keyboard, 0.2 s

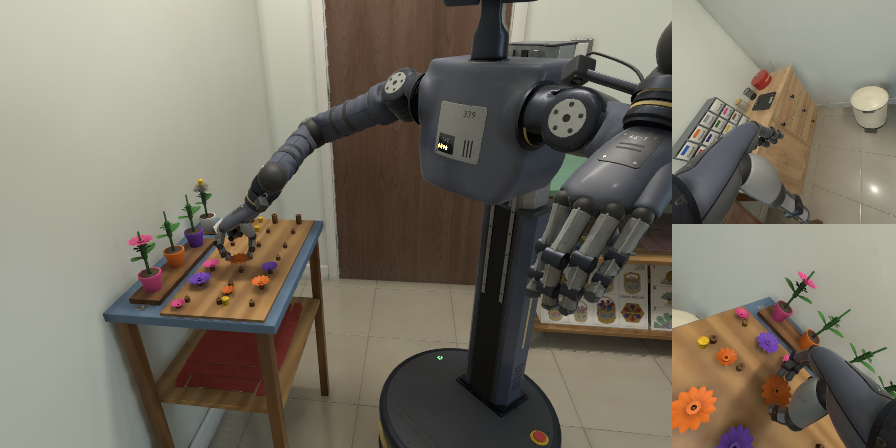R -276 526 964, -2 100 0, -100 -2 -5, 40, tips 15 20 124, 24 74 125, 6 76 125, -10 42 57, -22 41 52. L 224 228 357, 0 100 0, 85 0 53, 96, tips 15 12 123, 21 -106 124, 4 -106 125, -13 -107 122, -28 -104 102. Base. Camera 588, -2 43 90, 100 5 0

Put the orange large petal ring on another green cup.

R> a11 r22 w4 x15 little 0 0 -1
